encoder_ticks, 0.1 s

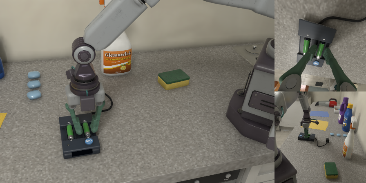R joints -41 73 63 -1 43 86, 405 343 38, 1 0 -100, -70 -71 -1, 21. Camera 38 801 547, 37 -74 -56, -88 -48 6
1587,2882,2764,2040,2540,3024,21

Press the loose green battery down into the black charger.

1586,2873,2770,2040,2543,3026,27
